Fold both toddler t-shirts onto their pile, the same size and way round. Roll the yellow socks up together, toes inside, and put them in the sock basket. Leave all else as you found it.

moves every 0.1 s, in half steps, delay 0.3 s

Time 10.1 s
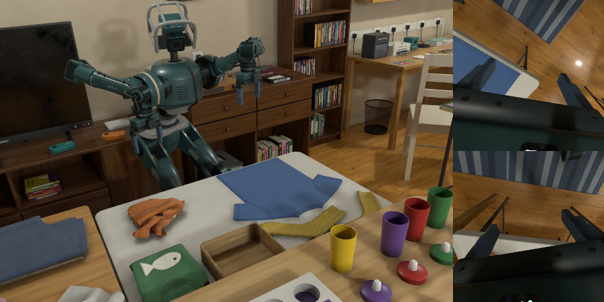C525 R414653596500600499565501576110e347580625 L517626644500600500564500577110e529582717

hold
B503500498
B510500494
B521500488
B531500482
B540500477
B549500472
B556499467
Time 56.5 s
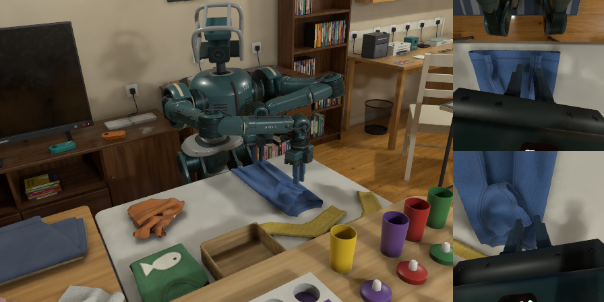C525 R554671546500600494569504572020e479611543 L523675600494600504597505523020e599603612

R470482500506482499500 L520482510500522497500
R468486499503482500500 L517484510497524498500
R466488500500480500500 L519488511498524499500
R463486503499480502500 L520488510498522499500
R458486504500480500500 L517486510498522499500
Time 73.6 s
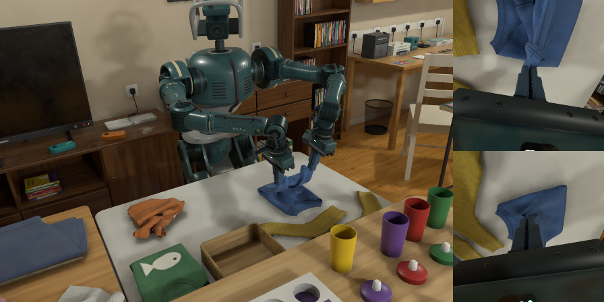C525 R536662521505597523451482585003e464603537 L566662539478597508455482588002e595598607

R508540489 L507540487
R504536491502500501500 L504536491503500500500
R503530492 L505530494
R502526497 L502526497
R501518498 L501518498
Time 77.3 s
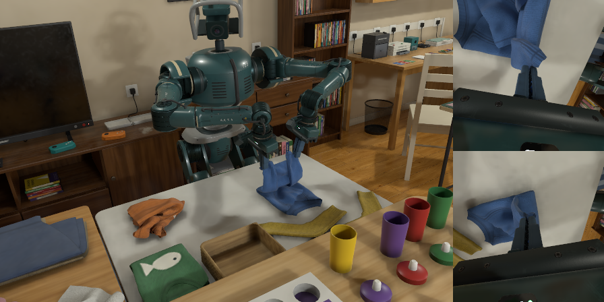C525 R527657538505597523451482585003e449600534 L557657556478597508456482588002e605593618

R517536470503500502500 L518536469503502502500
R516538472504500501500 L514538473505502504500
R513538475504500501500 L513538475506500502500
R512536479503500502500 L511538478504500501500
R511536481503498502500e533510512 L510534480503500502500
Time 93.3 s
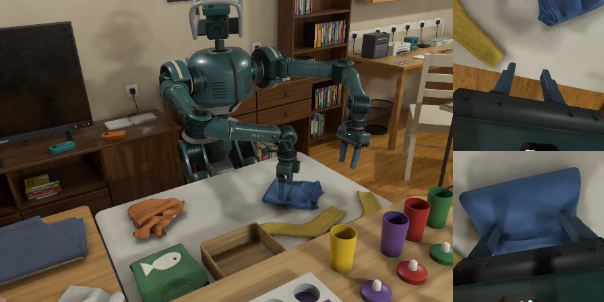C525 R544681544500600500528500596103e471610541 L599661553486599492452500588045e613595632

R499504502500444500500
R500504503500442500500
R502502501500442500500
R500502500500444500500
R500504500502444501500
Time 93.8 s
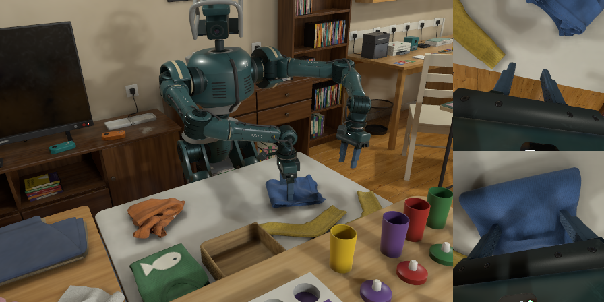C525 R544681544500600500482500598103e471610541 L599661553486599492452500588045e613595632

R500504500502444501500
R500504500500444500500
R500504500500444500500
R500504500500444500500
R500502500500442500500
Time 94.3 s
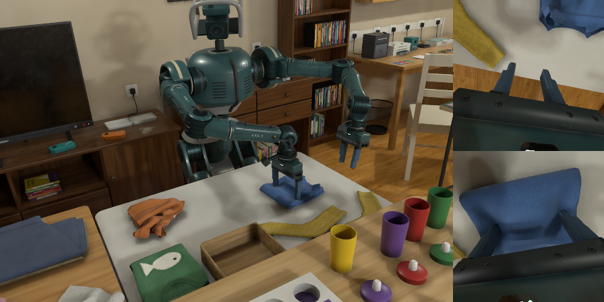C525 R544681544500600500435500576103e471610541 L599661553486599492452500588045e613595632

R499504502501442498500
R499504502501444498500
R500502500500444500500
R500502500500444500500
R500504500500444500500
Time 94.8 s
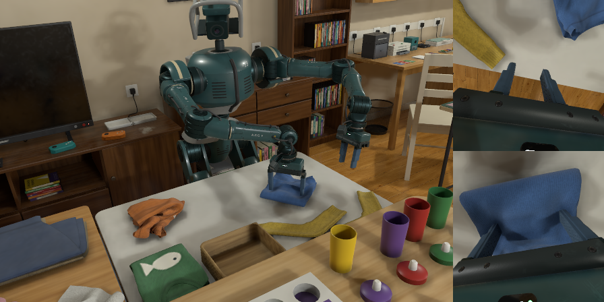C525 R544681544500600500404500529103e471610541 L599661553486599492452500588045e613595632

R500504500500444500500
R500504500500446500500
R500504500500452500500
R500504500500460500500
R500504500500468500500
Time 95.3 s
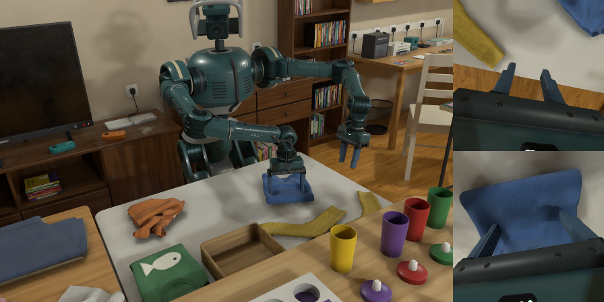C525 R544681544500600500403500478103e471610541 L599661553486599492452500588045e613595632

R500504500500476500500
R500504500500482500500
R500504500500486500500
hold
hold
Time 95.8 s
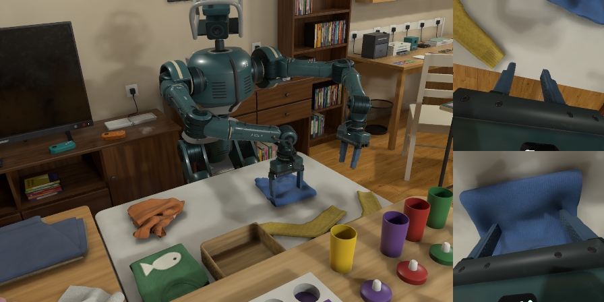C525 R544681544500600500412500452103e471610541 L599661553486599492452500588045e613595632

hold
hold
R500488500502504501495 L494500498
R499472502502508501490 L487500498501502498496
R498468499500510500490 L485500497
R497470498500510500490 L482500497
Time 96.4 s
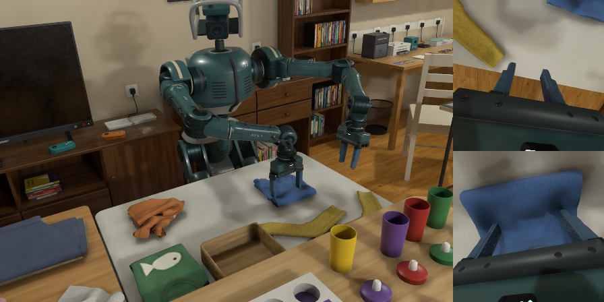C525 R544680544500600500413500450102e471609541 L599661553486599492452500588045e613595631

R497478498500516500493 L481500496
R497486498501524498495 L481500496
R495490494504530498500 L480500493
R493492490504534498493 L477502494500500500496
R491492489503536500500 L476504492
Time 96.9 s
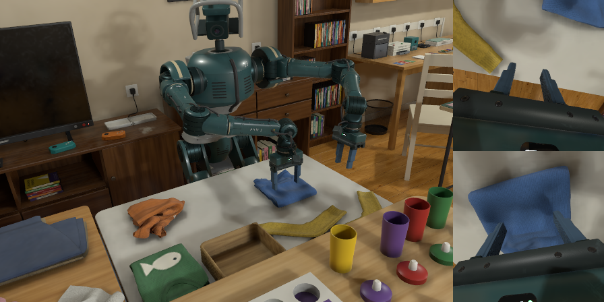C525 R544674544500600500408500460084e469606539 L594661552486599493453500588041e612595630

R489492487503536500494e485492494 L476504492
R489494485504536498500 L474504491
R489496485502536497493 L474506491
R489496482501536498500 L474508491
R489496482503536500493 L473506493
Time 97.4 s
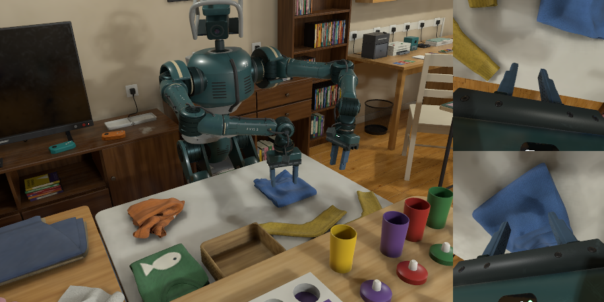C525 R541671541502600503400503491066e465605538 L588662550486599493453500588037e611595627

R490496483504538498500 L473506493
R490498483504538498494 L474508491
R492498484503536500500 L474508491e490496483
R492500484503536500500 L474508491500500500494
R495500486504534498500 L476508492
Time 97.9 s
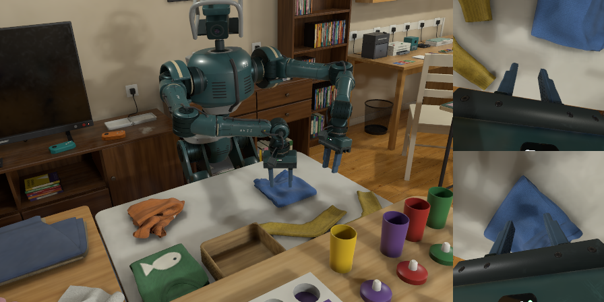C525 R538670536506600504404504526048e460606536 L581664548486599493453500588037e609596623

R497502488504534498494e490498497 L476512492
R498504486506534499500 L477512494
R498504486506534499500 L477514494
R498506486506532499500 L477516494
R499508487506532499500 L477518494
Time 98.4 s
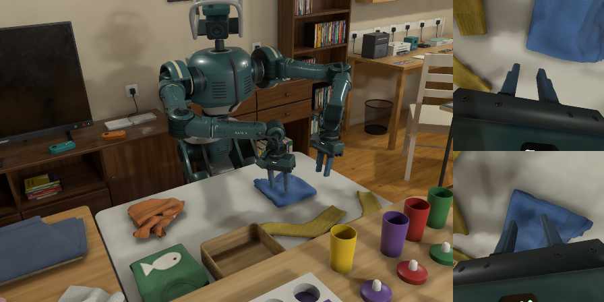C525 R537670533509599505418504556040e458607536 L574666546486599493453500588031e606597619

R501508488506532499500 L477518494
R501508488504532498491 L479518492
R501510488504532498500 L480518493
R501510488506528499500 L482518494
R501506491503516500500 L490512497
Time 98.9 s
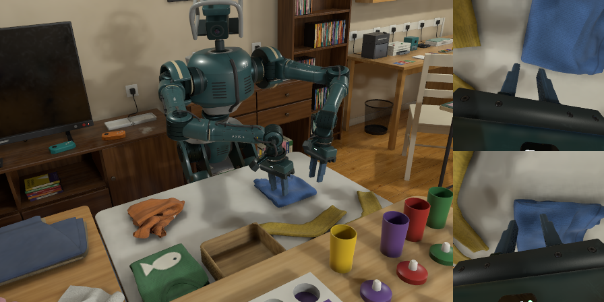C525 R536672529512599507441501581039e456609536 L568671544486599493453500588031e603599616

R500502497500506500500 L496504499
hold
hold
hold
hold
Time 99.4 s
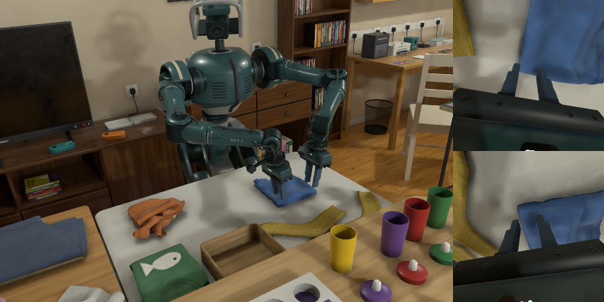C525 R536674527514599508453499588031e456610536 L565674544486599493453500588031e602601614

R500506500 L500506500
R497512500 L502514501
R494518501 L500520503
R493520500500498500503 L499520504500500500503
R496520499 L499520504
R496516499 L500518503
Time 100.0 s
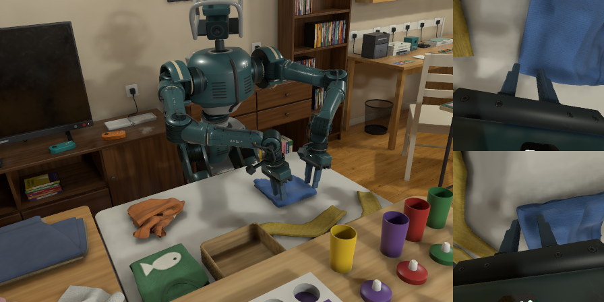C525 R536676527514599508453500588031e455611536 L565676544486599493453500588031e602602614

Re498496499
hold
hold
hold
hold
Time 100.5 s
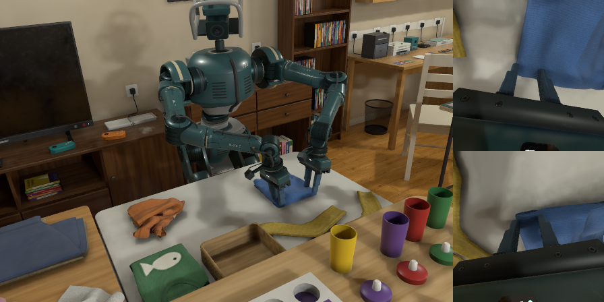C525 R535679527514599508452500588034e455612536 L565679544486599493453500588034e602604614

hold
R500502500 L500502500
R500506500 L500504500
R502508501 L500506500
R502508501 L498508499
R500506500 L498508499
R500506500 L500508500
R500508500 L500508500
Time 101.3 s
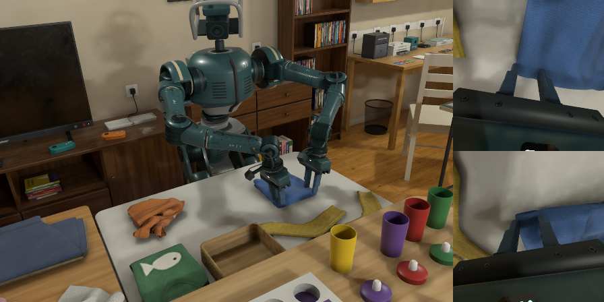C525 R535681527513599508452500588034e455612537 L565681544486599493453500588034e601604614

R502506501
L500504500
R500504500 L500504500
R500506500 L500506500
hold
hold
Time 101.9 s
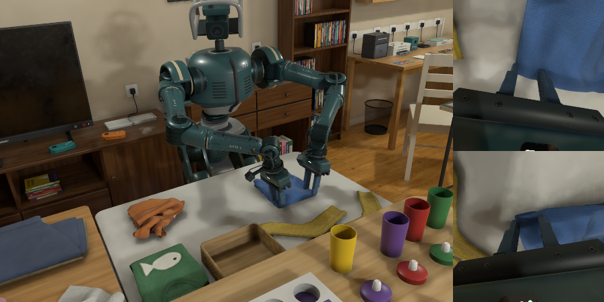C525 R535681527513599508452500588034e456613537 L565682544486599493453500588034e601605614

hold
R500506503500500500493 L500506500500500500494
R499506504 L498506503
R496508505500500500493 L498506506500500500490
R495508506 L498506506
R495506506500500500493 L498506506500500500494
R497508508 L497506508
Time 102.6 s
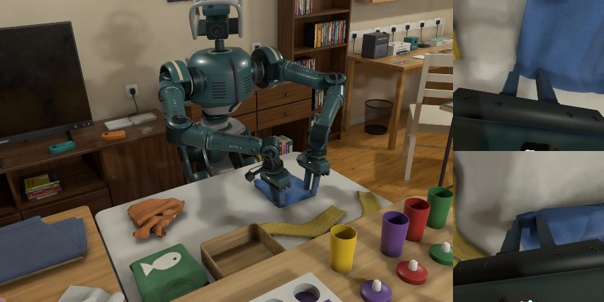C525 R535682528514599508452500588023e455613537 L564682545486599493453500588024e601605614

R496508509500500500492 L496506509500500500492
R493508513500500500492 L495506511500500500492
R492508511 L496506509
L498508506500500500495
hold
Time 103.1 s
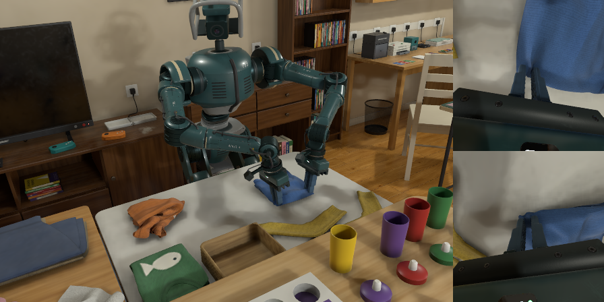C525 R534681529514599507452501588007e453613536 L563682546486599492453500588006e602605615

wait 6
L499506502
R498502503 L499500502503500500500
R498494503500500503500 L499492504
R498486503 L499484504
R498478503502500501500 L498476503
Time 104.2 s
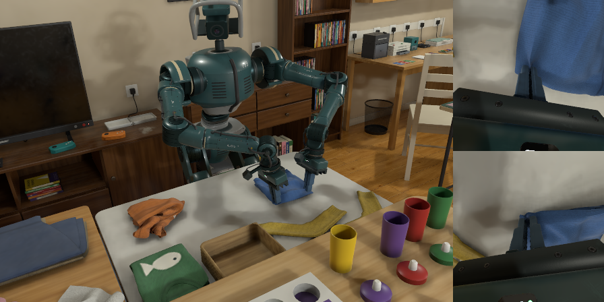C525 R534681530515599507452501588007e453613536 L563682547486599492452501588002e603605616

R498474503502500501495 L499472502
R498472503 L499472502
R499472504 L498472503
R498474503 L498474503
R500478503 L499478502503500500500
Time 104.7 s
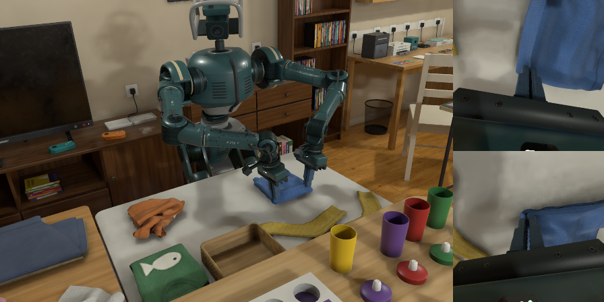C525 R533676531513599508452500588004e452611536 L563676548486599493453500588002e604601617

R502484501 L499484502
R500492500500502503500 L499490502
L500496500
R500500500500500500500
hold
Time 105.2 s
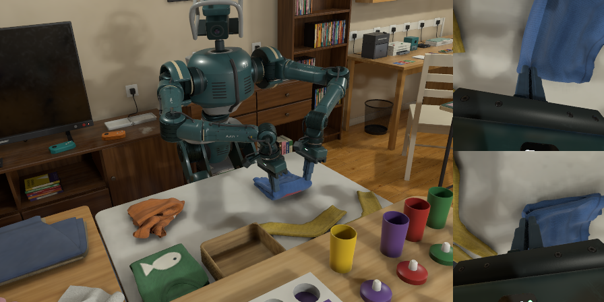C525 R533671532513599508453499588004e452608535 L562671549486599494453499588002e604599617

R500502500 L500502500
R504510495 L502512497
R504520491498500499500 L506520492498500499500
R505524489 L507524487
R504522488 L505522489497500500500
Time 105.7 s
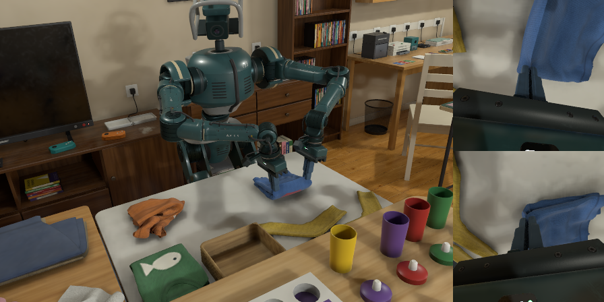C525 R533671532513599508453499588004e452609535 L562671549486599494453499588002e604599617

R505518489500500497500 L504520491
R504518491 L506518492
R504514495 L502516494
R504512495 L504514495
R504510495 L504510495
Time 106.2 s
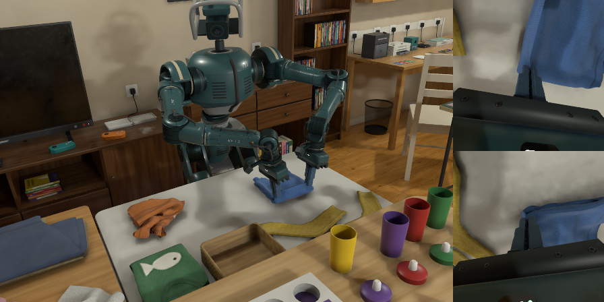C525 R534677529514599507453500588004e453612536 L564677546486599493453500588002e603603615

R504508495500500500510 L504508495500500500510
R502504494500498500506 L502504494500500500508
R503500492500500500512 L503500492500500500515
R505498494 L503498492
R506498492500500500500 L505498494502500501500
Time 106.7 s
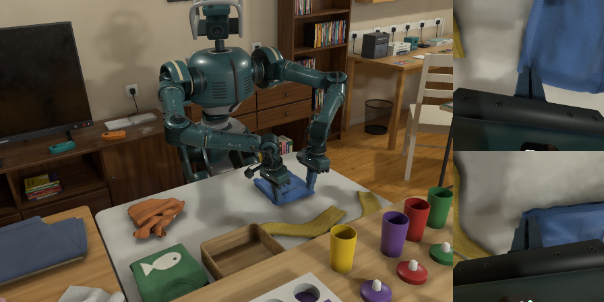C525 R535679528514599507452500588013e455613537 L565680544486599493453500588010e602604615

R504496491505498504500 L505496494505500504500
R503494492511498505504 L505494494511502505504
R502492494514498508500 L505492494513502507500
R502492494514498508500 L501492496513502507500
R504488495513498507500 L502490497513502507500
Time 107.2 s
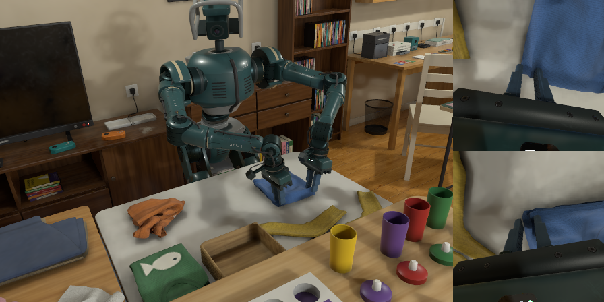C525 R536678525512599510452497588024e458613537 L566679542485599495453497588024e600604612

R502488497513498507504 L502488497514502508504
R501488496511496508500 L502486497513502507500
R500488497510498507500 L501486498511502505500
R500490500 L501490498506502505500
R500496500502500501500e506490499
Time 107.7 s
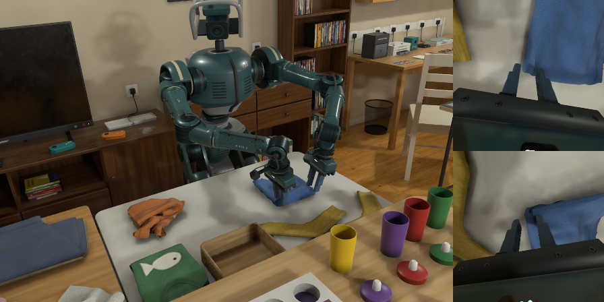C525 R537676524505597523451482585028e465612539 L566676541478597508455483588028e595605608

hold
hold
R499508502 L500508500
R498516503498500499500 L499516502500500497500
R496522505 L499522502498498496500
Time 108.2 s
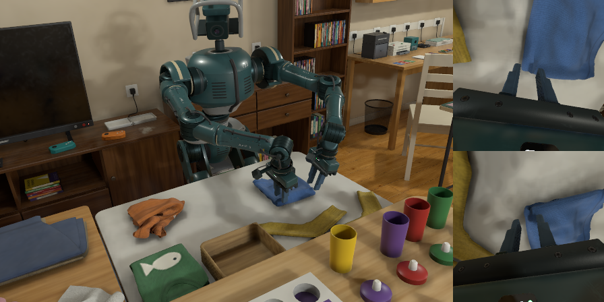C525 R537674524503596527451478584028e467610539 L566674541476596512457478588028e594605607

R498524506497500498500 L497522500497498498500
R498522506 L498522499
R499516504498500499500 L497520500498500499500
R499510502
hold
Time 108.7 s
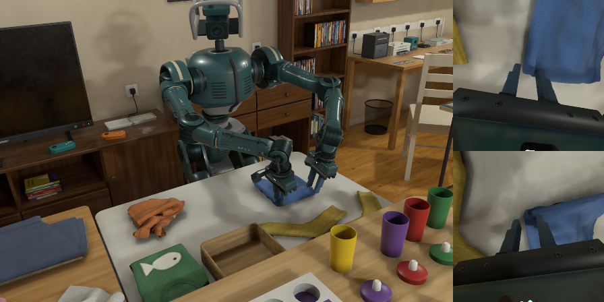C525 R536679525504597525450480585028e465613539 L566680541477597511456480588028e594607607

hold
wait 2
L500502500
R500502500 L500504500
R500506500 L500506500
R502506501 L500506500
